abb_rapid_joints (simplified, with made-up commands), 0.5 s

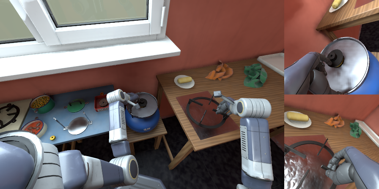R joints 49 32 -46 103 13 -87 30, 529 -302 113, 6 10 -99, 92 -40 2, 0, tips 18 40 124, 21 54 122, 8 55 119, -12 60 122, -23 45 102. L joints -45 29 64 89 -1 -71 -42, 541 165 1, 2 -1 -100, -95 31 -2, 55, tips 15 2 124, 18 -94 126, 6 -43 74, -10 -41 66, -21 -39 59. Torso joints 518. Base. Head 13 49. Camera 108 15 637, 64 15 -75, 22 -98 0
T_ROB_R: MoveAbsJ [49.1,32.0,-46.0,102.6,12.9,-86.7,29.6], v10, fine, tool0;
T_ROB_R: g_MoveTo 0.0;
T_ROB_R: Set_thumb [17.6,40.0,123.9];
T_ROB_R: Set_index [21.3,53.8,121.7];
T_ROB_R: Set_middle [8.4,54.7,119.2];
T_ROB_R: Set_ring [-12.4,59.9,121.7];
T_ROB_R: Set_little [-22.7,45.1,102.0];
T_ROB_L: MoveAbsJ [-44.6,28.9,64.3,88.5,-1.4,-71.3,-41.6], v10, fine, tool0;
T_ROB_L: g_MoveTo 55.4;
T_ROB_L: Set_thumb [15.3,2.0,124.1];
T_ROB_L: Set_index [17.6,-93.6,126.0];
T_ROB_L: Set_middle [6.4,-43.3,73.8];
T_ROB_L: Set_ring [-9.6,-40.5,66.0];
T_ROB_L: Set_little [-21.0,-39.4,59.4];
Set_torso [518.3];
Set_base [0.0,0.0,0.0];
Set_head [12.6,48.6];

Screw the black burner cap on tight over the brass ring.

T_ROB_R: MoveAbsJ [49.0,32.2,-45.8,102.3,13.3,-86.4,29.6], v10, fine, tool0;
T_ROB_R: Set_thumb [22.3,72.5,106.8];
T_ROB_R: Set_index [19.9,37.8,113.2];
T_ROB_R: Set_middle [4.7,42.1,111.4];
T_ROB_R: Set_little [-23.2,46.6,103.0];
T_ROB_L: MoveAbsJ [-42.6,36.1,61.5,79.5,-9.2,-67.5,-39.0], v80, fine, tool0;
T_ROB_L: g_MoveTo 56.3;
T_ROB_L: Set_thumb [15.3,2.1,124.1];
T_ROB_L: Set_index [14.0,-96.3,125.1];
T_ROB_L: Set_middle [6.4,-43.2,73.4];
T_ROB_L: Set_ring [-9.6,-40.6,66.2];
T_ROB_L: Set_little [-20.7,-39.4,59.3];
Set_base [-0.3,0.2,0.1];
